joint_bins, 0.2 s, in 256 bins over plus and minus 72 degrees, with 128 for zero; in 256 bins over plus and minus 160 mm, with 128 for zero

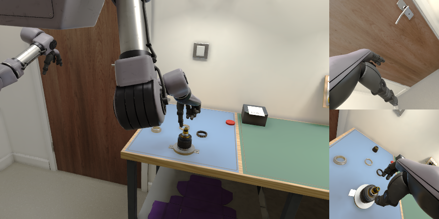R joints -39 17 124 -12 -51 36, 282 -367 141, 4 -7 -100, 96 -29 6, 59, tips 14 9 124, 24 84 125, 5 84 125, -11 40 66, -27 38 59. L joints -13 8 128 -11 -68 2, 419 353 252, 17 30 -94, -98 -2 -18, 96, tips 15 12 123, 26 -105 124, 5 -106 125, -16 -106 122, -40 -102 103. Torso joints 699. Base. Camera -544 -470 544, 89 21 -40, 25 -97 5

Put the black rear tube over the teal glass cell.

128 130 129 130 126 129 159 128 128 128 128 128 128 128 128 128 128 128 128 128 128 128 128 128 128 128 128 128 255 128 128 128 128 128 128 128 128 128 128 128 128 128 128 128 128 128 128 128
